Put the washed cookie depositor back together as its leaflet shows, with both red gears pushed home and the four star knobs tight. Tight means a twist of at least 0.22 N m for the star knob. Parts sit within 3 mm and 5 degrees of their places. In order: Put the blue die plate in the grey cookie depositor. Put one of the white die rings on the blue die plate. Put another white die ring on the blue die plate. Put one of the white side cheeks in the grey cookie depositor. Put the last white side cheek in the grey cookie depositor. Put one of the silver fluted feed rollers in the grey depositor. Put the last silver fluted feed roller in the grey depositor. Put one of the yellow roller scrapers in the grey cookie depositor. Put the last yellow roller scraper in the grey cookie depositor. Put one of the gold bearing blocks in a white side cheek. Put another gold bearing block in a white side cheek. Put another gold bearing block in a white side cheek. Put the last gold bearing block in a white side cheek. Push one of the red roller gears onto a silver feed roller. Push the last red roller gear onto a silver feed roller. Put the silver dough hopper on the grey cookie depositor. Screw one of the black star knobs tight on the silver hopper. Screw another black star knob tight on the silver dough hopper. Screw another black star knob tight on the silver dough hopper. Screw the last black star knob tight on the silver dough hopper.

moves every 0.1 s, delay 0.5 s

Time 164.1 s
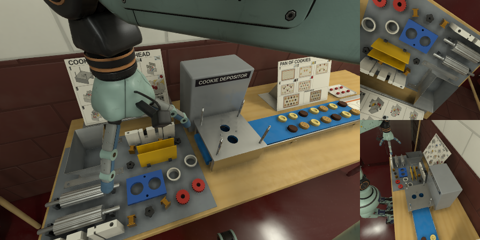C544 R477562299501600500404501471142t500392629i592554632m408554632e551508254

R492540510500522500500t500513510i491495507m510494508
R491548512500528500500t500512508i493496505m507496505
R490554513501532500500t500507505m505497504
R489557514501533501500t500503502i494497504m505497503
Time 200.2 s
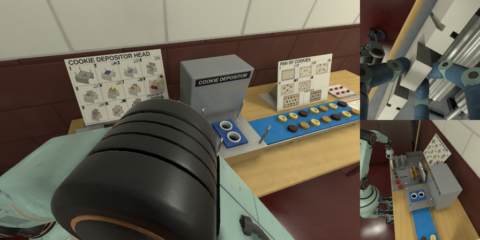C544 R422641271502600500470501595017t500479646i510510643m489510643e494530264

R500486500
R500476500i489491492m510492493
R504472504
R512475510
R523479520
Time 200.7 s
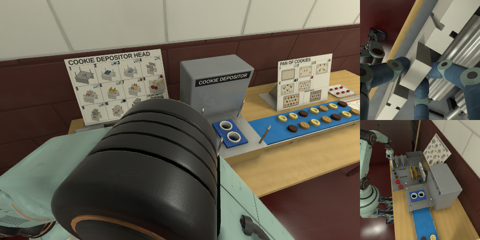C544 R422640271502600500470501595017t500478647i510509643m489509643e494530264

R533480529
R540479535
R543479538
R544479539
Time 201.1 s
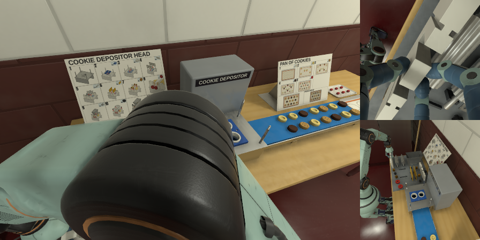C544 R423632272501600500470501595015t500479646i508509643m491509642e498527264

R544479540
R543479539
R543480539
R544480540
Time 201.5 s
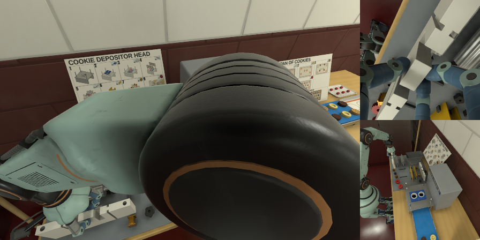C544 R436623283501600500470501595014t500479646i507509642m492509642e511520266

R544481540
R544481541
R544482541
R544482540
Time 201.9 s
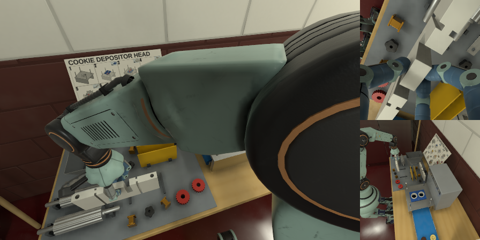C544 R455615300501600499470501595014t500479646i507509642m492509642e526515267

R544481541
R545483542
R544484542500500499500
R544484541
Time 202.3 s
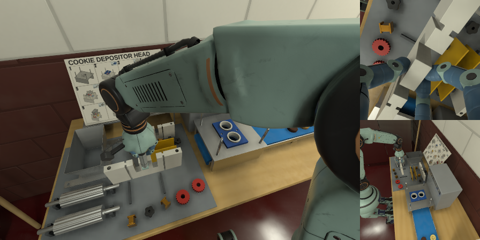C544 R474607317501600499470501595014t500479646i507509642m492509642e536512266

R545484542
R545485541
R545486541
R544487540500500499500
